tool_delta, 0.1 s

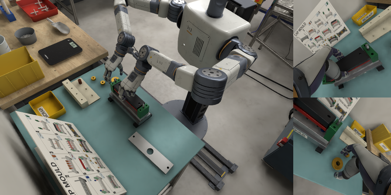R -144 818 769, 0 100 0, -74 0 -68, 72, tips 15 3 124, 24 90 126, 6 90 126, -10 40 66, -21 39 60. L -54 741 588, -1 100 0, 73 1 68, 44, tips 14 -16 124, 23 -76 126, 5 -76 125, -10 -43 56, -22 -42 51. Base. Camera 1709, 4 79 61, 100 -5 0

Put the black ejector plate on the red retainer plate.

R500500500500500500499t500500500i500501500m500500500r500500500l500500500 L500500500500500501485t502475495i499514498m500511497r500500500l501501501 B500500500
